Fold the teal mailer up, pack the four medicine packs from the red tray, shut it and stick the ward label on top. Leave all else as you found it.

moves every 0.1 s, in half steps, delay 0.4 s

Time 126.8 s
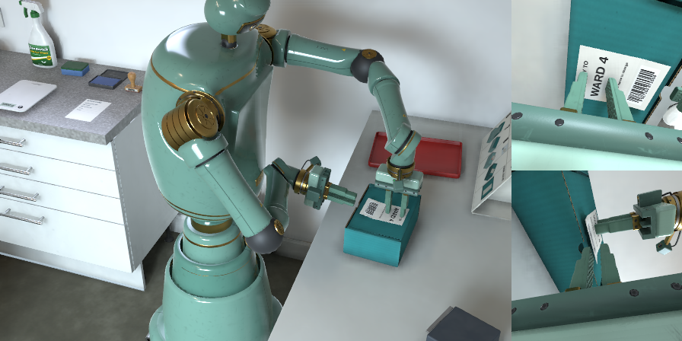C534 R562763607593514466512401494012e502748551 L586768600500600500411500545028e576692670

R471484396501500502540e455432413 L478518511
R473482397503500505540e451422415 L487520505
R476480398505502509540e445414419 L495514503
R480480405504502511540e443412432
R486486438502502508518e462440460
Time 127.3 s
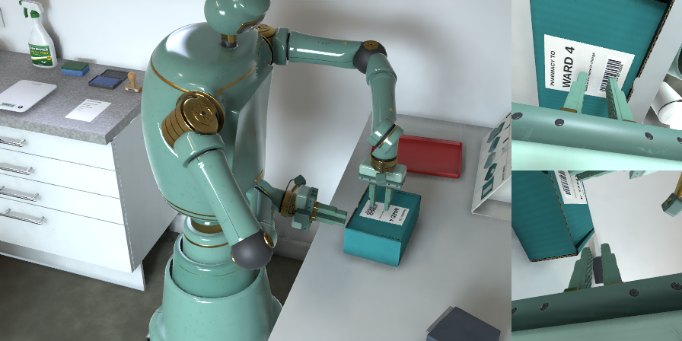C534 R553760581595513472512401494045e492732524 L576767605500600500411500545028e577690674

R496494477
hold
hold
hold
hold
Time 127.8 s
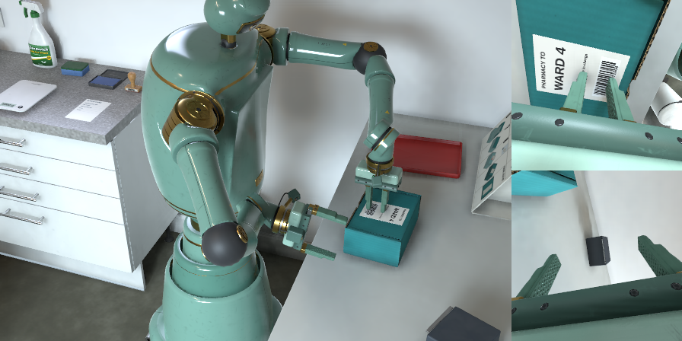C534 R548756559594520472519402491110e482715510 L575769605501600500411501545028e577691675

L506472517501498502500
L513438537501494502540
L523422554500488500540
L526432566500480500540
L530446578499470503540
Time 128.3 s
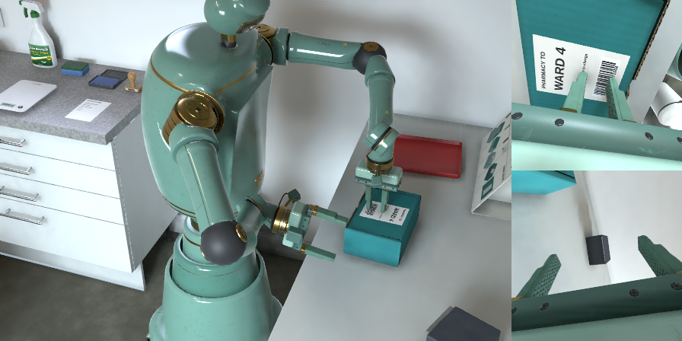C534 R549756559594520472519402491110e482716510 L576767606500600500410500544028e578689676

L532454585499464503527
L535458589501462502500
L533460590501462502500
L534460592501462502500
L532462585500464500500
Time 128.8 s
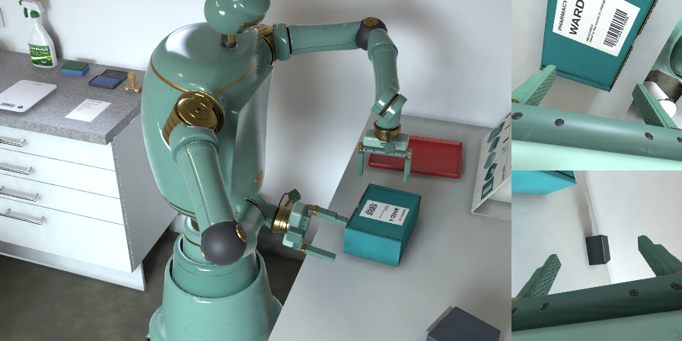C534 R549756559594520472519402491110e482716510 L583751624500600499403500525110e579678695

L521476555502476499500
hold
hold
hold
L499498503
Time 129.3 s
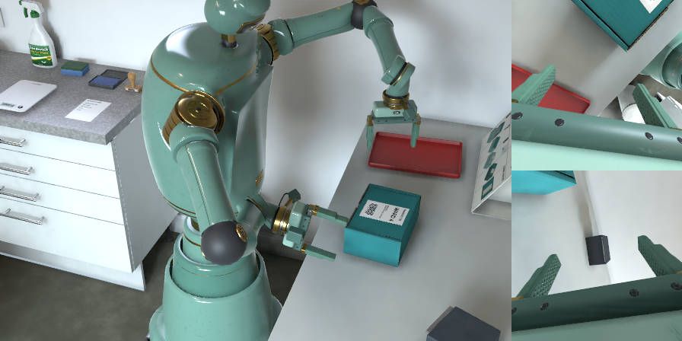C534 R549756560594520472519402491110e482716510 L590742645500600499400500495110e575672715

hold
hold
hold
hold
hold
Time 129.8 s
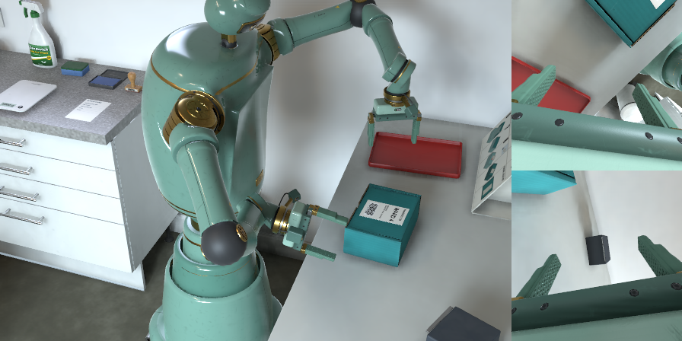C534 R549756559594520472519402491110e482716510 L591742645500600500400500494110e575671715

hold
hold
hold
hold
hold
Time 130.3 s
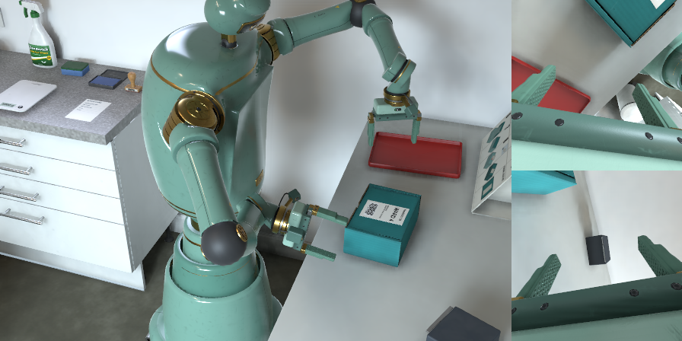C534 R549756559594520472519402491110e482716510 L591742645500600500400500494110e575671715

hold
hold
hold
hold
hold
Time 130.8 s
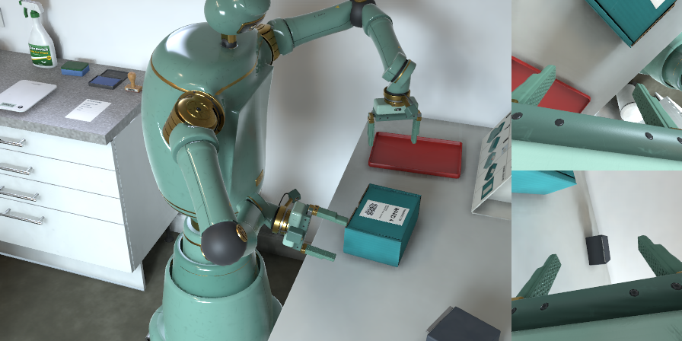C534 R549756559594520472519402491110e482716510 L591742645500600500400500494110e575671715

done
